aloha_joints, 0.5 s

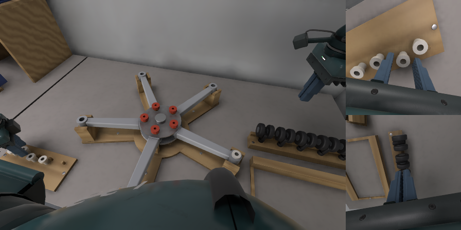R joints 103 44 -98 86 -80 92 -54, 515 -244 235, -2 1 -100, 100 9 -2, 3. L joints 105 111 -123 100 81 -72 -46, 237 587 43, 0 0 -100, 61 80 0, 36. Torso joints 408. Base. Head 15 49. Camera 104 20 533, 63 17 -76, 26 -97 0
[1.830, 1.942, -2.152, 1.738, 1.412, -1.254, -0.800, 0.33, 1.793, 0.766, -1.714, 1.497, -1.390, 1.605, -0.942, 0.03, 0.408, 0.000, 0.000, 0.000, 0.261, 0.857]

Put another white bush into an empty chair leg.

[1.829, 1.942, -2.152, 1.739, 1.412, -1.254, -0.800, 0.12, 1.792, 0.766, -1.714, 1.497, -1.390, 1.605, -0.942, 0.06, 0.408, 0.000, 0.000, 0.000, 0.260, 0.857]
